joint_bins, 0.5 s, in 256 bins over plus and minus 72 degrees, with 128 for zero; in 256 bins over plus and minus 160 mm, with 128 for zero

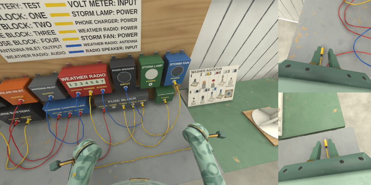R joints -9 5 -8 117 11 -125 124, 309 -336 883, 12 -57 -81, -98 -21 0, 23. L joints -22 -4 -10 124 7 -136 148, 201 298 879, -9 57 -82, 99 15 0, 23. Torso joints 441. Base. Head 0 47. Camera 114 0 1478, 68 0 -74, 0 -100 0

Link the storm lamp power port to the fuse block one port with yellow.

129 128 130 126 128 128 129 54 128 129 129 128 130 127 131 54 128 128 128 128 128 128
